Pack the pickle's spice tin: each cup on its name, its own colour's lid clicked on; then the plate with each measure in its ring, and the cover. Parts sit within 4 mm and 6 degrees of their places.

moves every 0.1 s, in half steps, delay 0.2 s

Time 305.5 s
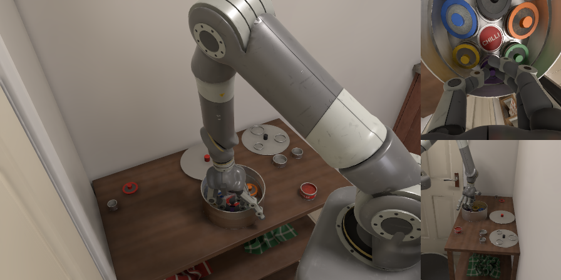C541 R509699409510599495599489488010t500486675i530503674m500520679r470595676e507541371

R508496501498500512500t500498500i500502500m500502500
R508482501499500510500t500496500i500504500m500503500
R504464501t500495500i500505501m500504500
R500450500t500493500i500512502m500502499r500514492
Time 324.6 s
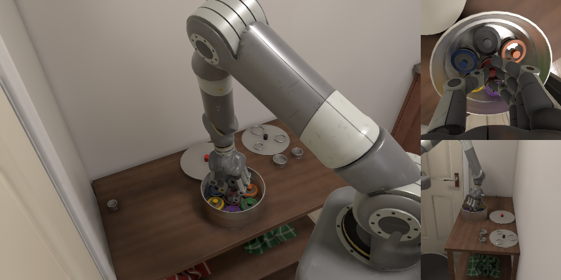C541 R510699425510599496595489471012t500486675i530508675m500521680r470505675e506546377

R505462498504500508500t500494500i500507501m500505499r500509501e537458496
R506440513t500494501i500508502m500501499r500510502
R516434538i500507502m500499499r500509502
R533444569499502502500t500495501i500507502m500499499r500508502
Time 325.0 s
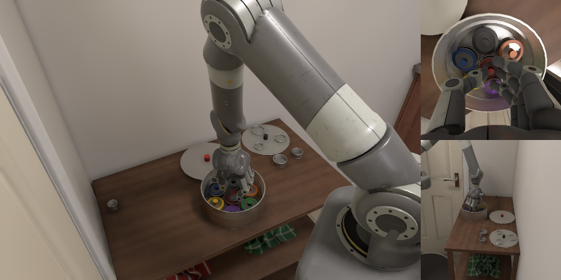C541 R512692426504600498595495470021t500480675i530515676m500524679r470514676e514538376

R548470598499502502500i500505501r500506501
R555492613
R554504617502500501500
R553508614501502503500i500501500
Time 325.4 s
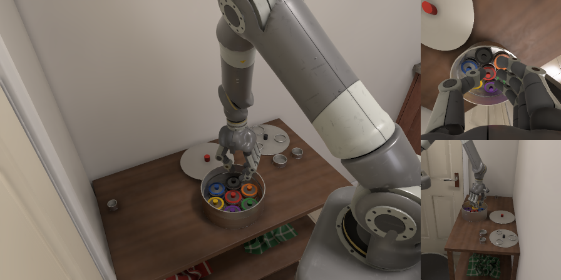C541 R520684442503600498595496470023t500476676i530521678m500523678r470521678e519538384

R555512613501502503500
R557516614
R553520613
R553524613503502503500
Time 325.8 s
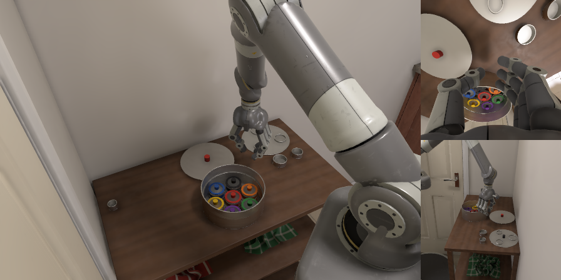C541 R531686467502600498595497469024t500475676i530522678m500523678r470522678e525549401

R552532610
R550536603
R541540587504500501500
R531538568
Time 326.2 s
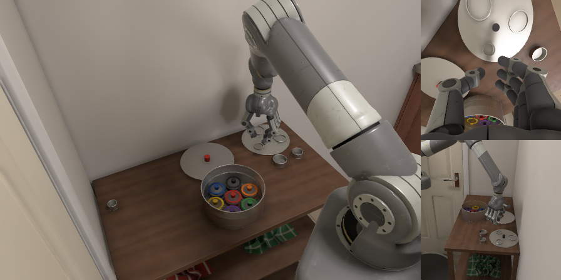C541 R543692492501600498595498468024t500475676i530522678m500523678r470522678e533566417

R522532546504502501500
R511522527
R502512511
R499502504
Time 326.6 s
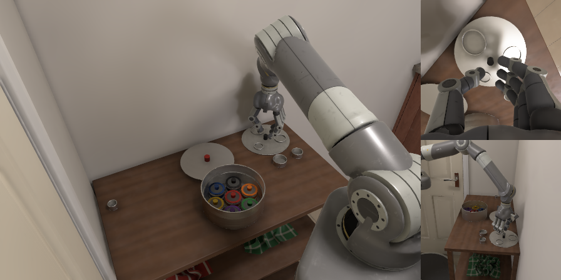C541 R550700505501600499594499467024t500475676i530522678m500523678r470522678e539577424

hold
hold
hold
hold
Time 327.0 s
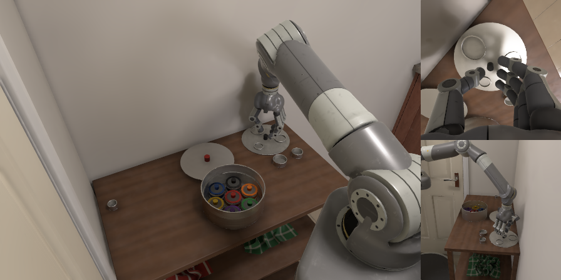C541 R550701507500600500594500467024t500475676i530522678m500523678r470522678e539578424

hold
R498500499
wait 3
R502518501
R502534501
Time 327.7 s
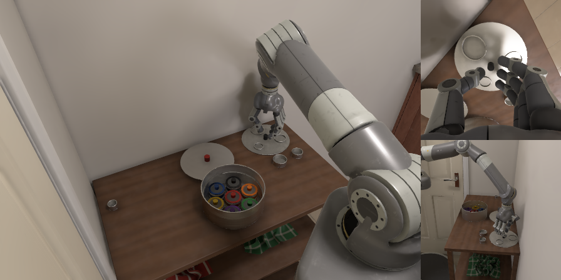C541 R550701506500600500594500467024t500475676i530522678m500523678r470522678e539578424

R500536500
R499524502t500505500i500496500m500495500r500497500
R500512500i500490500m500489500r500490500
R500504500t500505500i500496500m500495500r500494500
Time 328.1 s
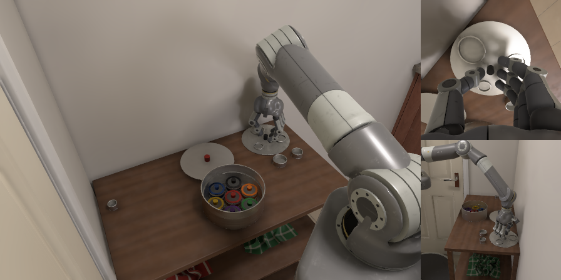C541 R550707507500600500594500467024t500476676i530522678m500523678r470522678e539583426

Rt500505500i500495500m500494500r500495500
Rt500503499i500499500m500497499r500500499
Rt500508497i500497499m500494498r500498499
Rt500513494i500495498m500491496r500495498
Rt500514494i500494497m500490496r500495498
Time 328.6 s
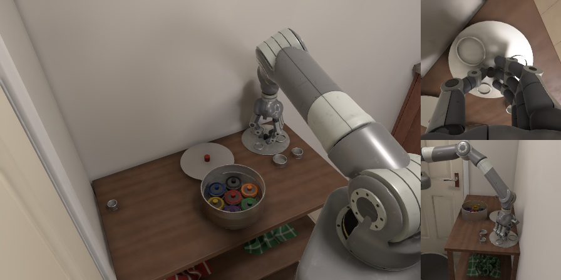C541 R550708507500600500594500467014t500480676i530515678m500518679r470515677e539583426

R500498500i500495498m500489496r500495498
R500482500m500488496r500497499
R501460498m500487496
R496432488
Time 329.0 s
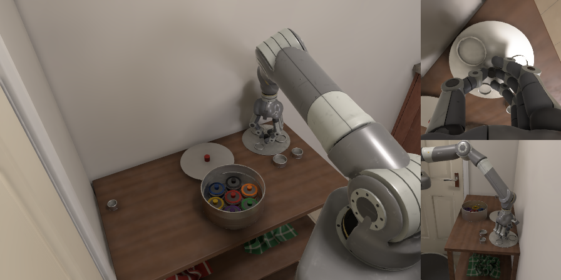C541 R550706507501600500594500467012t500483675i530509675m500519679r470509675e539582425

R486414474m500485495e494424475
R474412448498500499500e483410458
R463422425496500499500e467410444
R454440409
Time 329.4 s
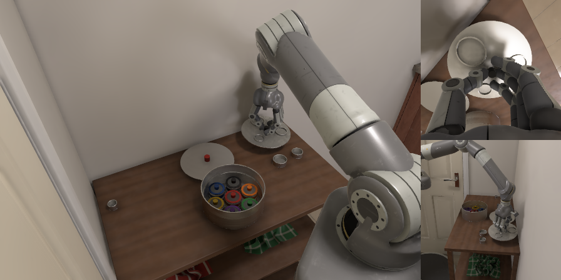C541 R547691500500600500594500467012t500484675i530508675m500519679r470509675e537566419

R449454399496500499500
R450466395494500498500
R450476395
R447484392494500498500
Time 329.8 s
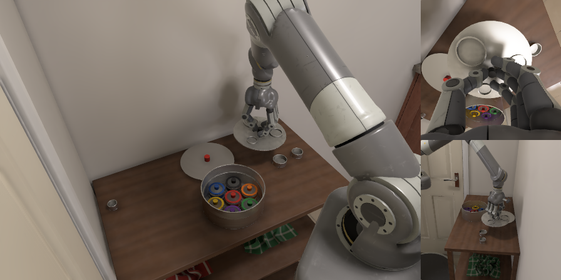C541 R535679476501600498594499467012t500484675i530508675m500519679r470509675e529548404

R447488392
R447492392494502498500
R447496392
R449502394496500499500t500510496
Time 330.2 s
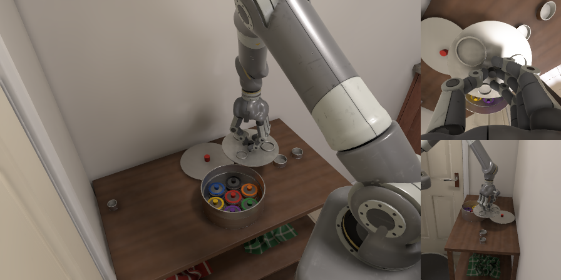C541 R525677455502600496594497466012t500484675i530508675m500519679r470509675e523538388

R452504398494500498500
R458506410
R464508428
R475508446496500501500
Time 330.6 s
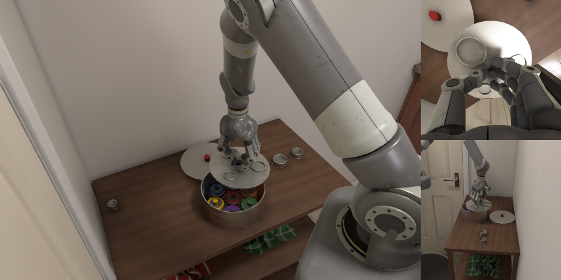C541 R515678433503600494594495466012t500484675i530508675m500519679r470509675e519533375

R481506464
R490504481
hold
Rm500484494
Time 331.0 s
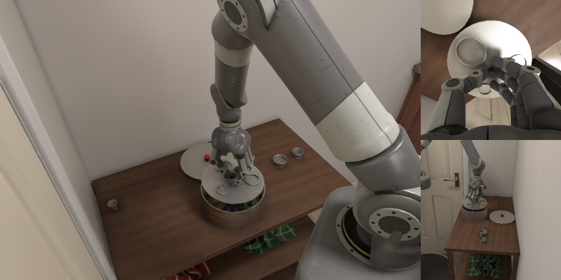C541 R510680425503600493594495466012t500484675i530508675m500519679r470509675e517532371

hold
hold
hold
R499510497499504496500e490510503
R499522497499506491500e478522503
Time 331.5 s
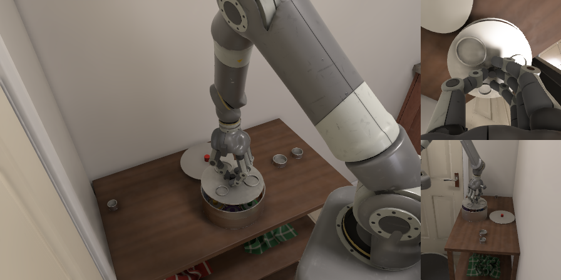C541 R510680425503600492594495466012t500484675i530508675m500519679r470509675e517532371

R498526499
R500524500
R502516501t500509497
R501508503
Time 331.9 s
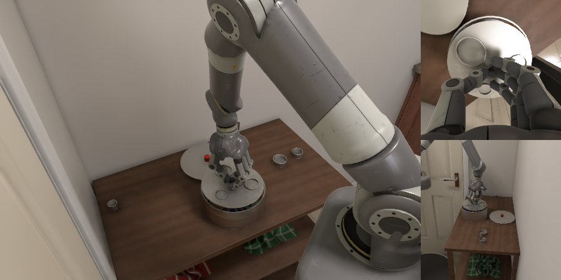C541 R510685424507599492593491464012t500484675i530508675m500519679r470509675e513536372

R499502502
R499502502503500499500
R500502500505502498500
R501504498505500498500
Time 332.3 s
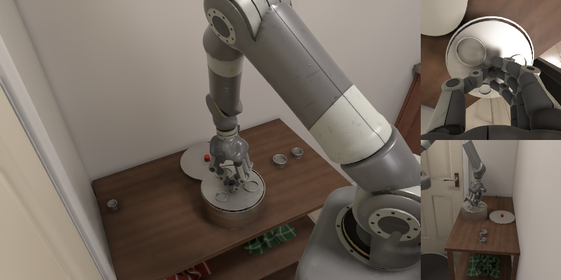C541 R510687425507599492593491464012t500483675i530508675m500519679r470509675e513537373

R499510496507500498500
R501516498507500498500i500499500m500483493
R500524500
R500528500501500498500
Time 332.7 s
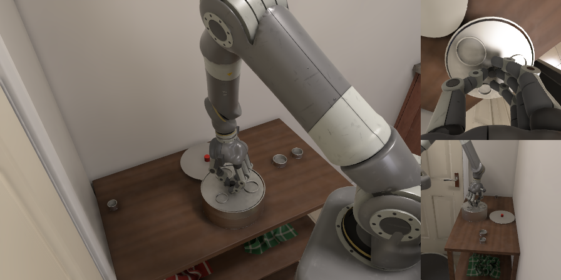C541 R510689424508600497593491463012t500483675i530508675m500519679r470509675e510538371

R500526500
R498520499
hold
hold
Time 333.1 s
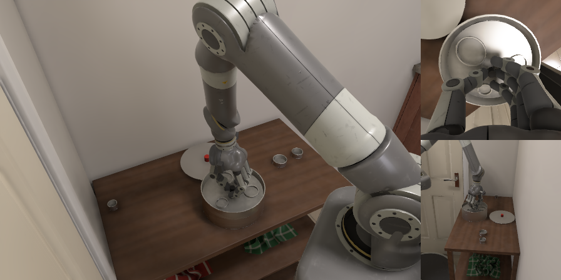C541 R510695424509600497592491463012t500484675i530508675m500519679r470509675e508542374

R500504500t500507498m500486495
Rt500502499m500495498
R503502499500502500500t500499500i500501500m500501500r500501500
R503502499501502503500t500497500i500502500m500502500r500502500
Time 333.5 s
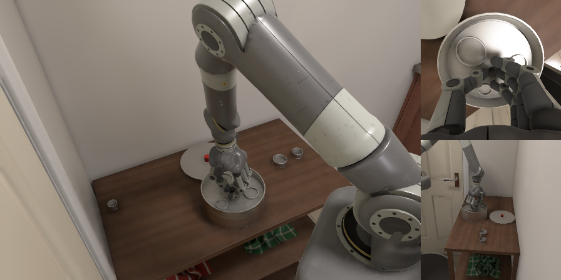C541 R510695424509600498592491463013t500484675i530508675m500520679r470509675e508542374

R504502499502500507500t500496500i500504500m500503500r500504500
R509498499503500510500t500495500i500505500m500504499r500505500
R509496499503500510500t500493501i500510502m500503499r500509502
R504490499502500507500t500493501i500510502m500501499r500509502
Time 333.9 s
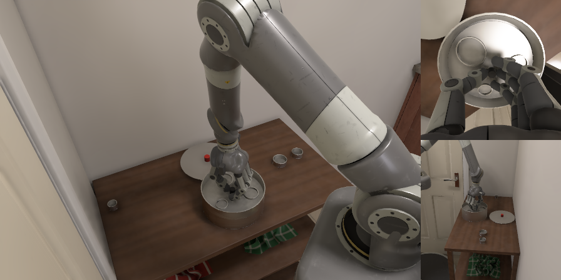C541 R511695424504600499593496462020t500480675i530511675m500523679r470512675e512540376

R503474499501500504500t500496500i500508502m500499499r500507502
R500460500t500499501i500505502m500499500r500505502
R501452498i500503501m500499500r500503501
R501454498
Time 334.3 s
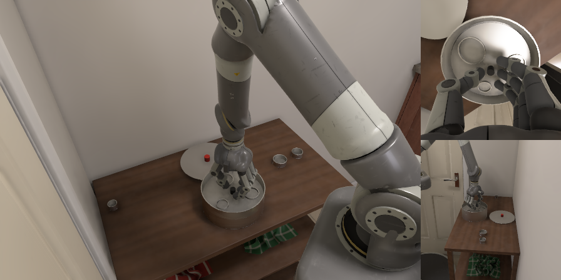C541 R511689424500600500593500462026t500475676i530521677m500524678r470521677e517535375

R500472500
hold
R499500502
hold
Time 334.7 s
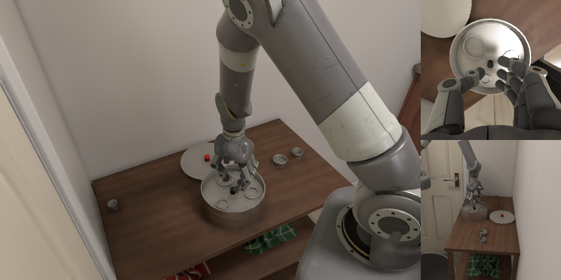C541 R512683424500600500593500462025t500475676i530522678m500523678r470523678e519531371

Rt500499500i500501500r500501500
Rt500490503i500510503m500509503r500514504
Rt500468507i500528506m500531506r500547505
Rt500447503i500553503m500547503r500576493
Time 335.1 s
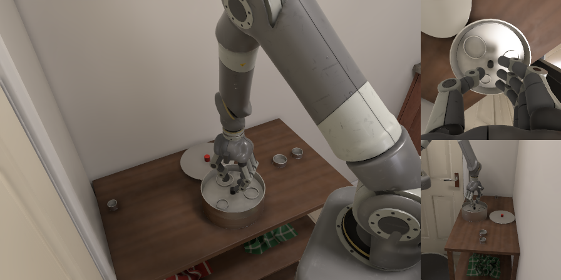C541 R512683424500600500593500463034t500470678i530528680m500528680r470531681e519531371

Rt500443497i500554498m500555497r500581477
Rt500461494i500536495m500539494r500556475
Ri500519495r500525485
Rt500489495r500510492
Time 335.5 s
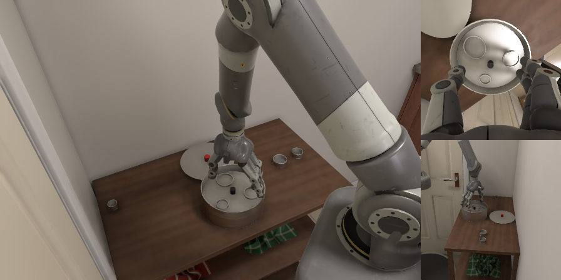C541 R512683424500600500593500463143t500417680i530582681m500583681r470614665e519531371

Rt500494497m500503499r500505496
R503498503t500501498i500497499m500497499
R514494514500498500500t500511500i500489500m500488500
R527492525500496500500t500512500i500489500m500488500
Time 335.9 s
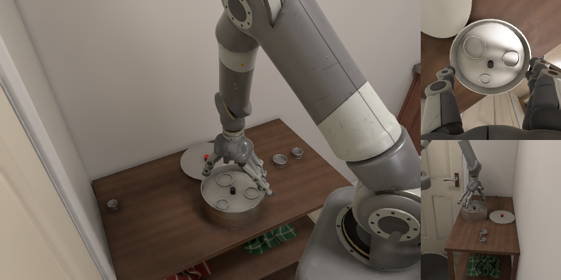C541 R512683424500600500593500463152t500409676i530589679m500589678r470624657e519531371

R545496540500496500500t500511500i500490500m500489500
R562502552500494500500t500508499i500490499m500489499
R572508560500492500500t500507499i500490499m500489499
R574510565500492500500t500506500i500490500m500489500e539512563
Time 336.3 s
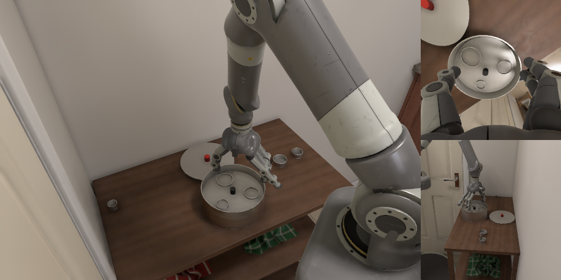C541 R523682434500600500594500467123t500424676i530572678m500570678r470625657e523531377

R574514565500492500500t500506500i500488500m500487500e541516564
R574516565502492501500t500507500i500488500m500487500e538520560
R573516562502492501500t500509500i500489500m500488500
R575518563500492500500t500509500i500488500m500487500
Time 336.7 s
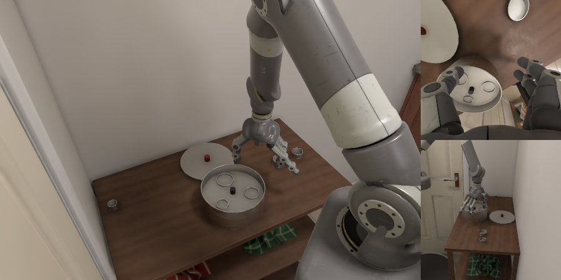C541 R538685447500600500596500472104t500430676i530559678m500557678r470625657e531535391

R575520563500492500500t500510500i500488500m500488500
R573522564500492500500t500510500i500488500m500488500
R573524564502492501500t500511500i500488500m500490500
R571526562503492499500t500510500i500495500m500495500
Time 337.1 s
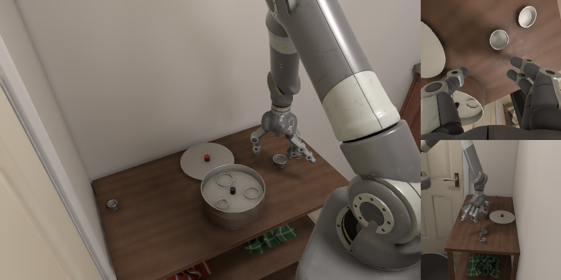C541 R554690461500600499598500479079t500440676i530545678m500543678r470625657e540542404

R569528557503492499500t500510500i500495500m500496500
R562528552502492501500t500511500i500496500
R552526544500494500500t500512500
R542524536500496500500t500501500m500498500
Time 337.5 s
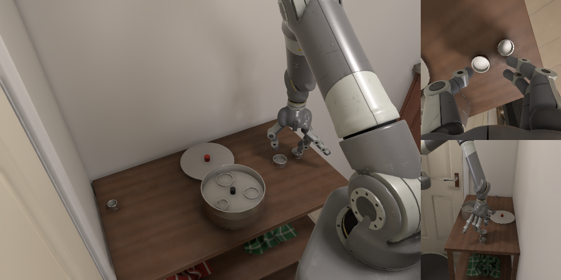C541 R569696474500600500599500485061t500452676i530538678m500537678r470625657e549551415

R528520527t500505499i500494499m500495499r500496503
R519514518503498499500t500501500i500499500m500500501r500500499
R510508508t500507499i500496499m500497500r500498501
Rt500503500i500502500m500502500r500503498
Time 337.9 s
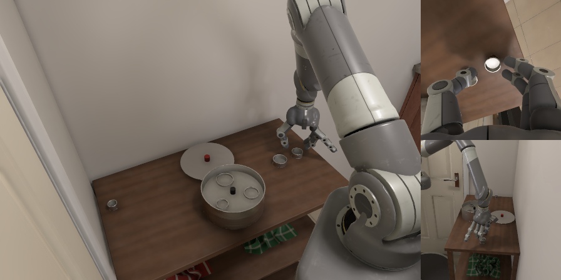C541 R576701481500600499599500488052t500458676i530534678m500534678r470622659e553557420

Rt500503500r500502499
hold
R500502500
R502518501i500501500
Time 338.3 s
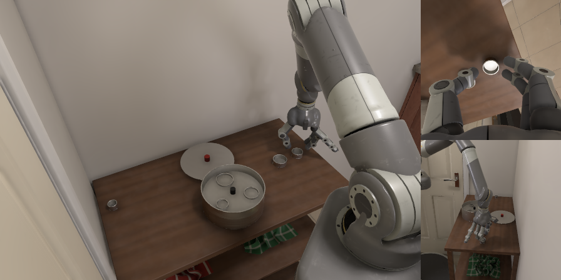C541 R577701481500600500599500488050t500461676i530535678m500535678r470625657e553557420

R502534501
R500534500
R500524500t500504500i500496500m500496500
R500512500t500510500
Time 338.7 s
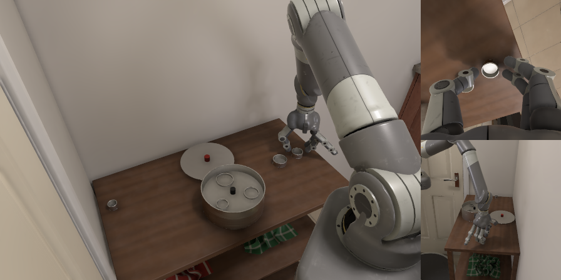C541 R577707481500600500599500488050t500462676i530536678m500536678r470625657e554561422

R500504500t500505500i500496500m500496500
Rt500505500i500496500m500496500
R500500500t500504500i500496500m500496500
Rt500501500i500496500m500501500
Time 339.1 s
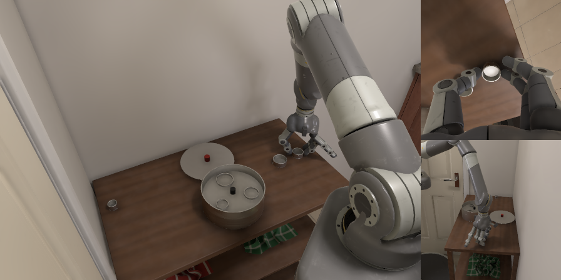C541 R577708481500600500599500488039t500468676i530530678m500531678r470625657e554562423

R500496500t500503499i500499500m500498500
R498480499t500510497i500494498m500492498r500495504
R494460494500496500500t500517494i500489496m500485496r500493506
R476440472498478499500t500518494i500488496m500484495r500493506
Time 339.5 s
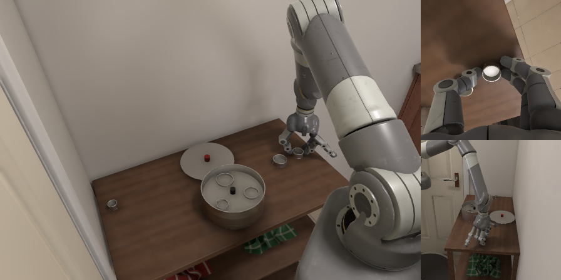C541 R577707481500600500599500488038t500470675i530527677m500531678r470624658e554561422

R457428448496460501500i500491498m500481495r500492506e492424452
R436434428494446500500m500479494r500492506e487420442
R425448414494434498500m500478494r500492506e478428437
R417460406495428496500t500513496m500481495r500492505e472438435
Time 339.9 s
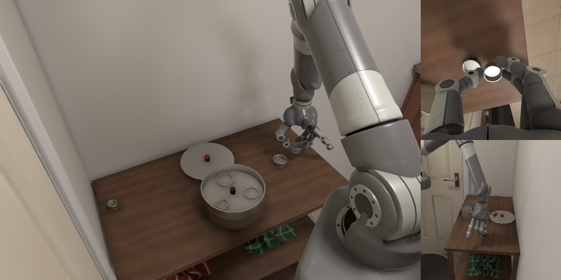C541 R568692471501600498599500515035t500474674i530515674m500533678r470614666e552546412

R415468404493426495500t500511497i500502501m500483496r500492505
R414474403493426495500t500509497i500503501m500484496r500493504
R414480403493426495500t500508498i500504501r500493504
R416484402496426494500t500507499m500486497
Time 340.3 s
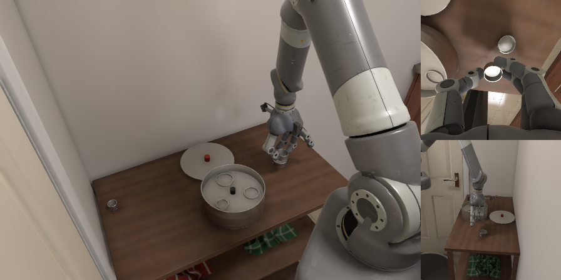C541 R548684448506600497571498570036t500474675i530516675m500533678r470604672e545534398

R417488405496428494500t500506499i500503501m500485497r500496502
R427494414496436494500t500507498m500484496r500497501
R438500429498446495500m500486497r500497501
R457510453499464497500t500507498i500501501m500488497r500497501
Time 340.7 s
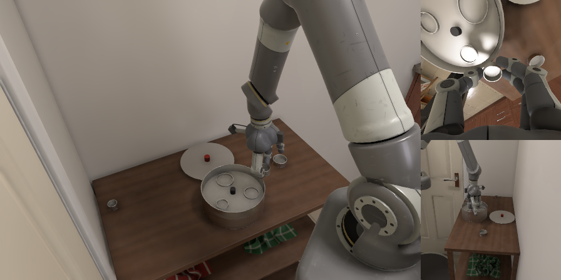C541 R531682428512599500526497596036t500473676i530519675m500532678r470598675e537527384

R476516472498480499500t500506498i500502501r500497501
R490512488498490499500m500489498
Rt500505499
Ri500501500m500488497
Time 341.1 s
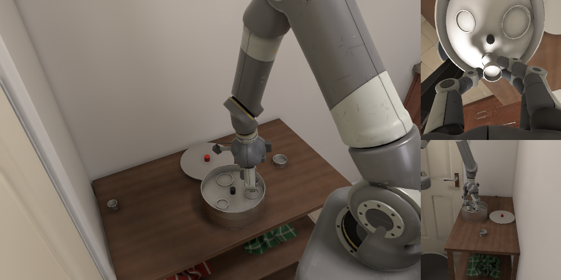C541 R526685423513599501511498599036t500472676i530521676m500532679r470595676e533527381

R500500500499502502500
Rm500490498
Rt500505499i500502501
R501500498m500491498
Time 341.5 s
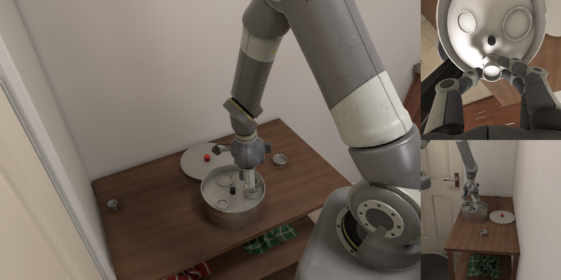C541 R526685423512599501512498599036t500472676i530521676m500532678r470595676e533527381

R499512496501500498500
R498524495t500504499r500501500
R497530497501500498500i500501500m500492498r500503499
R501530498t500503499r500505498
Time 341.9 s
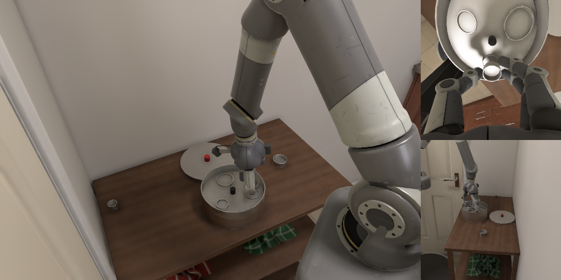C541 R525688422513599501512498599037t500471676i530523677m500532679r470596676e531529382

R501520498i500502500r500506497
R498510499i500501500r500506497
R497504501t500506499i500499500m500490498r500503498
R498502499501500503500t500509498i500497499m500488497r500498501
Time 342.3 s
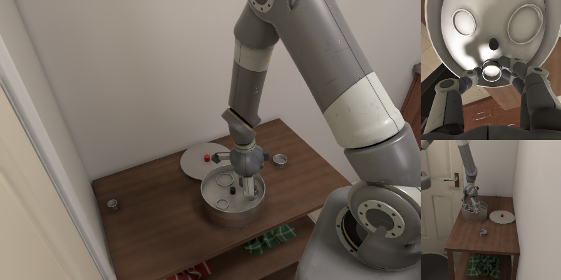C541 R525692422513599501512497599037t500471676i530524677m500531678r470601673e528532385

R502502501501500509500t500509497i500496499r500495502
R504504499502500513500i500498499m500489497r500495503
R506506500501500515500t500506498i500501500m500491498r500496502
R504506499502500513500t500505499r500497501
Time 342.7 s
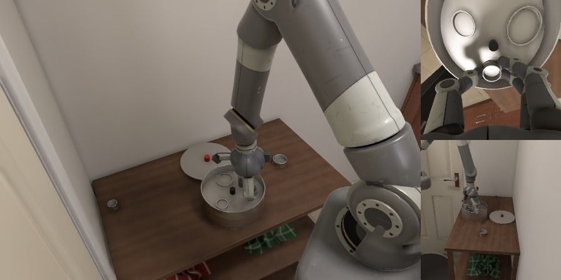C541 R525693422508600502512497599036t500472676i530521676m500531678r470598675e532532387

R503504499501500509500
Rt500506498i500499500m500488497
Rt500507498
hold
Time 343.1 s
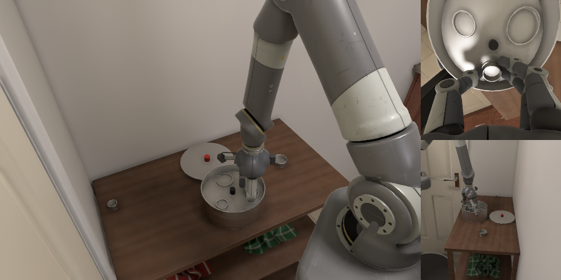C541 R526694422501600503512497599036t500471676i530522677m500531679r470595676e538531391

Rt500505499m500491498
Rt500502499m500497499
Rt500499500i500501500m500501500
R501500503498502499500t500498500i500503500m500502500
R501494504497502501500t500496500i500505500m500503500
R501472504t500495500i500506500m500504500
R504450508499496502500t500495500i500506501r500508496
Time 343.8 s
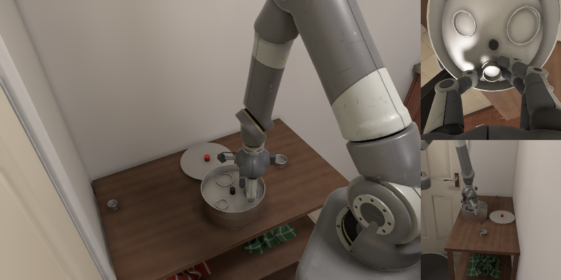C541 R526694422501600502513498599040t500470676i530523676m500534679r470595676e539531391

R522444533500480500500t500489500i500514501m500509500r500519490
R541456564498464499500i500513501m500506500r500520488
R556484588498454499500m500503500r500518488
R565512598498448499500r500512491
